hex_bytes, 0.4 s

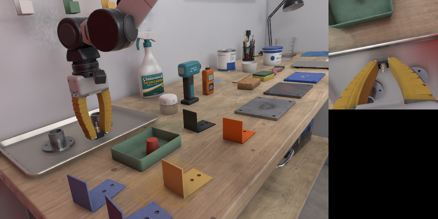R -200 257 596, 0 100 0, -66 0 -75, 24. Camera 279, -3 32 95, 100 8 0

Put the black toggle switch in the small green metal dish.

96B7AE52D800800800F82
